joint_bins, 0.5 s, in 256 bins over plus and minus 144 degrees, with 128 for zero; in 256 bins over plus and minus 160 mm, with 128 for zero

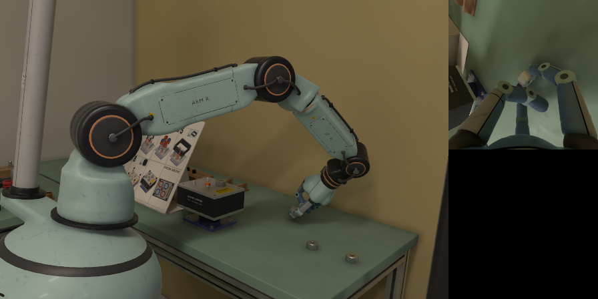R joints 21 60 65 45 72 46, 574 -58 31, 1 67 -74, -1 -74 -67, 31, tips 0 28 102, 20 7 146, -20 8 146. Torso joints 268. Base. Camera -478 -728 472, 72 66 -22, 68 -73 5

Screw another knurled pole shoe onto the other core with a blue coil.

128 129 127 129 128 127 28 128 128 128 128 128 128 128 128 128 128 128 128 128
